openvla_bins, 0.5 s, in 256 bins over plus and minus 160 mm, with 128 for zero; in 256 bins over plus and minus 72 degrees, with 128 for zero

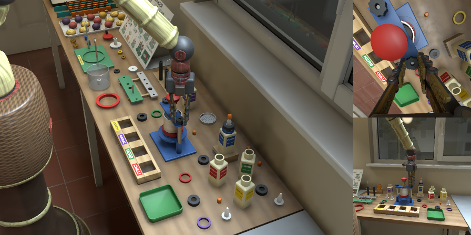R 11 -1 1511, -1 77 64, 100 4 -3, 25. Base. Camera 2001, 1 -77 -64

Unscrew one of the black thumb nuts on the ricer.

128 128 127 130 49 62 78 128 128 128
